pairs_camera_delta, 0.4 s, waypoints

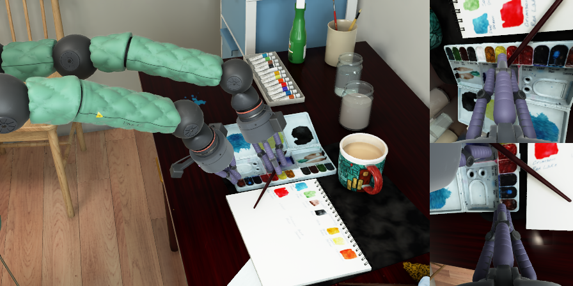R 44 78 1346, 43 51 74, 65 40 -65, 2. L 145 52 1376, 41 80 43, -77 56 -31, 25. Camera 895, -2 -80 -60

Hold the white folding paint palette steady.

R: position x=+0 y=+4 z=+3 rotation rx=-0.1 ry=-0.2 rz=+0.2 grip=-2 | L: position x=+0 y=+3 z=+1 rotation rx=+0.7 ry=+0.0 rz=-0.1 grip=-16
